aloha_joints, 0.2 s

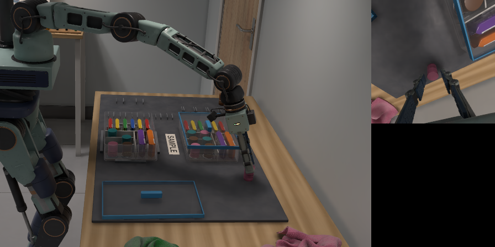R joints 29 81 -10 30 18 51 -23, 723 -387 69, 33 -10 -94, 26 97 -1, 45. Torso joints 406. Base. Camera 298 -1783 822, 14 90 -41, 99 -12 8
[0.498, 1.418, -0.166, 0.518, 0.308, 0.883, -0.394, 0.33, 0.406, 0.000, 0.000, 0.000]

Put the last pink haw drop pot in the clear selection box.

[0.499, 1.422, -0.167, 0.510, 0.307, 0.884, -0.393, 0.33, 0.407, 0.000, 0.000, 0.000]
